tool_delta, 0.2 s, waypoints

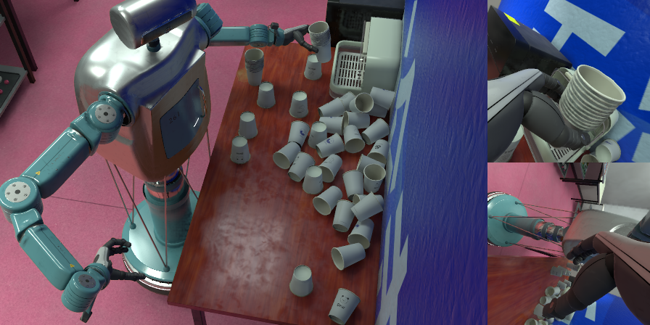R -322 1341 751, 68 64 36, -51 7 86, 84, tips 15 -3 125, 21 96 126, 4 97 126. L 234 1407 1654, 81 19 -55, -56 -1 -83, 58, tips 15 -9 125, 21 -82 126, 4 -82 125. Base. Camera 1614, -2 78 62, 100 3 0

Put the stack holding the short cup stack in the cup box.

R500500500500500500499t500500500i500500500m500500500 L488481508501500500486t501494500i500503500m500502500 B500500500
